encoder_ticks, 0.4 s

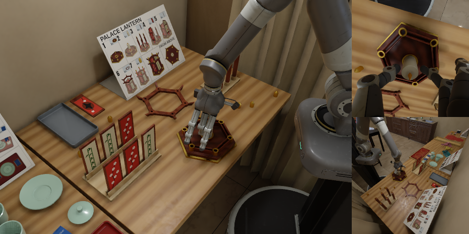R joints 5 24 -6 130 -1 30 -95, 458 -77 86, 1 0 -100, 33 94 0, 50, tips 0 -38 176, 30 114 166, 0 36 178, -30 115 165. Torso joints 756. Base. Camera 457 806 969, 10 -71 -69, -99 -16 2
2110,2326,1977,3523,2032,2389,968,50,0,-38,176,30,114,166,0,36,178,-30,115,165,756,0,0,2048

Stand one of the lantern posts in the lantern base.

2104,2291,1971,3523,2013,2428,966,39,0,-33,176,30,125,157,0,29,178,-30,124,157,757,0,0,2048
